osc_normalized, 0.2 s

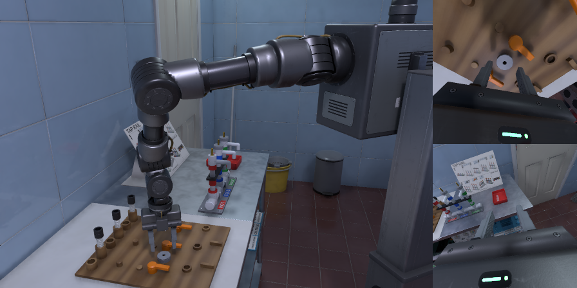R 604 -215 294, 66 67 -35, 71 -70 0, 48. L 220 620 60, -1 0 -100, -15 -99 0, 52. Camera -646 788 682, 88 -35 -33, -37 -93 -1

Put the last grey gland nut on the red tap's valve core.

[0.000, 0.000, 0.000, 0.000, 0.000, 0.000, 0.13, -0.002, 0.000, -0.080, 0.000, 0.000, 0.000, 0.06]
